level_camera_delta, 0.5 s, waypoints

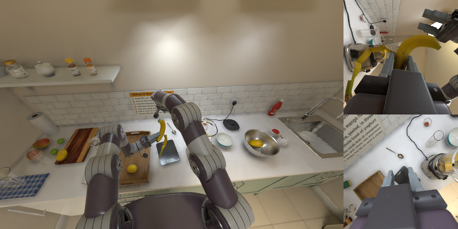R -26 554 620, 21 88 43, 93 -5 -37, 40. L -92 660 485, 87 -15 47, -4 -97 -23, 36. Base. Head -6 43. Camera 1870, 0 68 73, 100 0 0

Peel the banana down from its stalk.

R480469474512505487488 L500500500500500499490 B500500500 E500500
